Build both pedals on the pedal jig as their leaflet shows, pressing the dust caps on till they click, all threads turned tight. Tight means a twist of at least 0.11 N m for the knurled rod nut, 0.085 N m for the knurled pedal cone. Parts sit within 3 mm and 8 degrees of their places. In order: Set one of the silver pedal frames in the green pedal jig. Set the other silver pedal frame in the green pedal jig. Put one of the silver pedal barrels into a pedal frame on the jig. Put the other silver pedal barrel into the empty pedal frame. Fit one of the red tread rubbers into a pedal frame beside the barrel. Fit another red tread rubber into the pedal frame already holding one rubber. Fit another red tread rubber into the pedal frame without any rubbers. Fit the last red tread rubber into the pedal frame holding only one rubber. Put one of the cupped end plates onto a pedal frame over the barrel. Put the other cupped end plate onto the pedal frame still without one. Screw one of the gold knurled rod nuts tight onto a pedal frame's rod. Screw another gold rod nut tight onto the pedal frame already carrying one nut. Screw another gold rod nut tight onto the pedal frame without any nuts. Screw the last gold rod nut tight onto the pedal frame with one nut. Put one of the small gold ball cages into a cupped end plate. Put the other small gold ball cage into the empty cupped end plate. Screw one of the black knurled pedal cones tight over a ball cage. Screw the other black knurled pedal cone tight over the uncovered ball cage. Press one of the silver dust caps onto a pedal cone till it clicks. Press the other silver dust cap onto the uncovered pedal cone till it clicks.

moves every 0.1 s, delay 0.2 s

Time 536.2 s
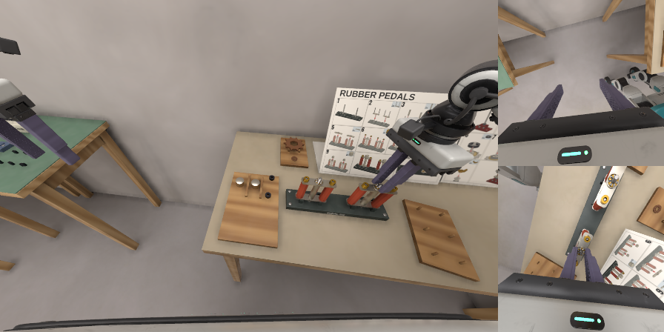C549 R592592317500600501486499599019e636532257 L387568319500600500598500481092e373507245 E499548

R501502501
R500502502
hold
R500502501
R500502500
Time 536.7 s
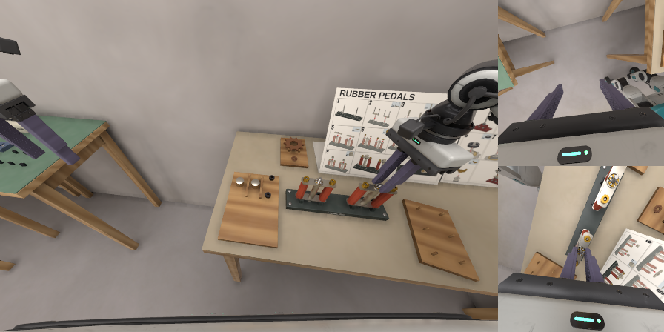C549 R592592318500600500486500599019e636532257 L387568319500600500598500481092e373507246 E499548

hold
hold
R500502502
hold
R500501502
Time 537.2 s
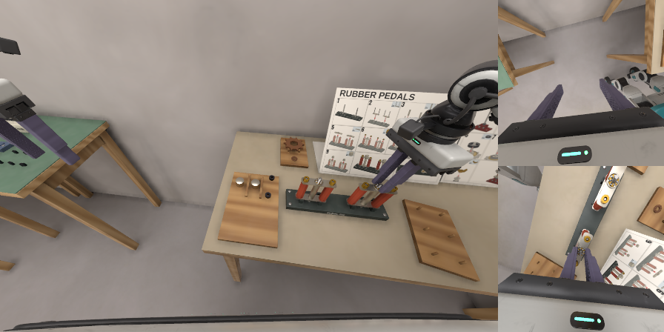C549 R592592318500600500486500599019e636532257 L387568319500600500598500481092e373507246 E499548

R499501502
R498501501
R498501500
R498501499
R499501499
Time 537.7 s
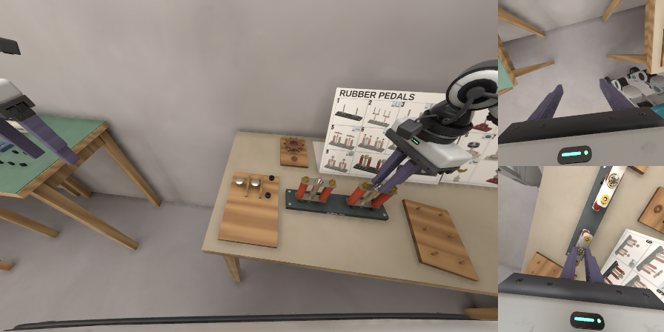C549 R592592317500600500486500599019e635532257 L387568319500600500598500481092e373507246 E499548

R500500499
R501500499
R502500500
R502500502
R501500502
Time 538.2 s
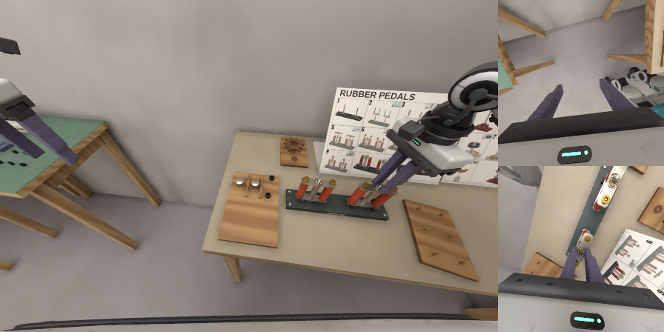C549 R592592317500600500486500599019e636532256 L387568319500600500598500481092e373507245 E499548

R500500503
R500500502
R500501500
hold
hold
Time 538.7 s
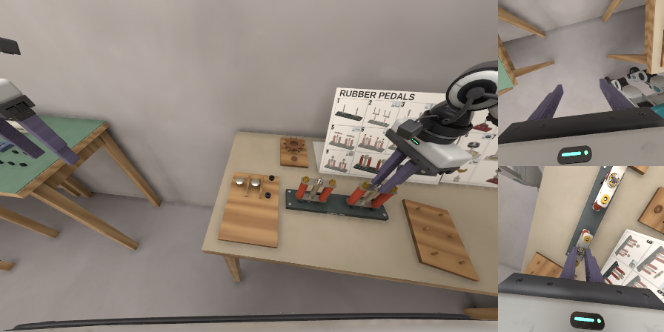C549 R592592317500600500486500599019e636533257 L387568319500600500598500481092e373507245 E499548

hold
R500500500500500500511
hold
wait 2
R499494500
R499483500500499500500
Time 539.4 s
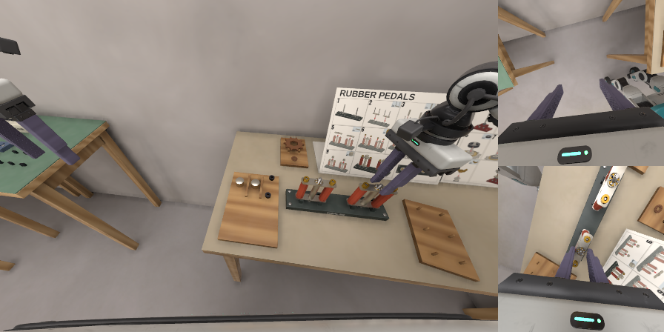C549 R592592317500600500486500599030e636533257 L387568319500600500598500481092e373507245 E499548

R492476501500491500500
R479474503500478500500
R465477505500466500500e487489526
R455483506500457500500
R450490506500452500500
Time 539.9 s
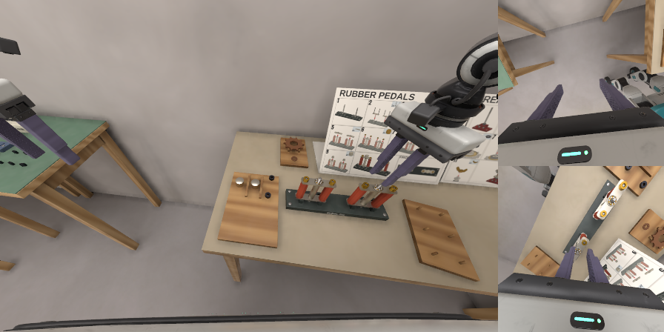C549 R585582318500600500463500593030e634530261 L387568319500600500598500481092e373507245 E499548

R449495506500451500500
R449499506500451500500
R450503506500451500500
R450507506500451500500e468500531
R451510506500451501500e467500528
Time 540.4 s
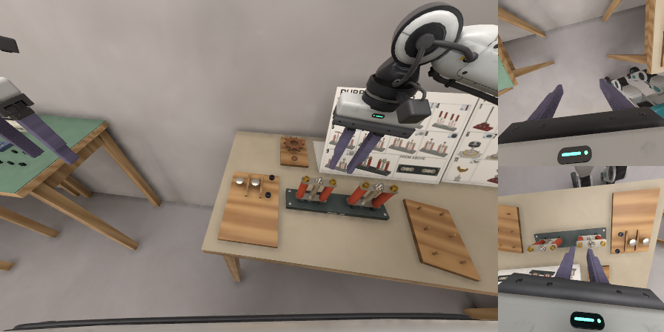C549 R557577321501600500403501526030e621526280 L387568319500600500598500481092e373507245 E499548

R453515506500451501500
R454520506500450501500
R457526506500450500500
R461533505500451500500
R469538504500454501500
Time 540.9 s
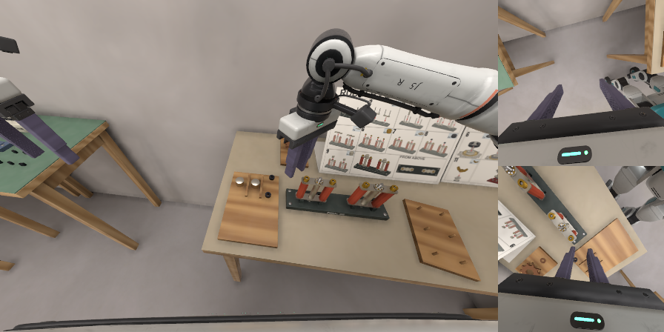C549 R531586324500600499423500436030e601528296 L387568319500600500598500481092e373507245 E499548

R479541503501459501500
R489537501501470501500
R496528501500484501500
R499518501
R500509500
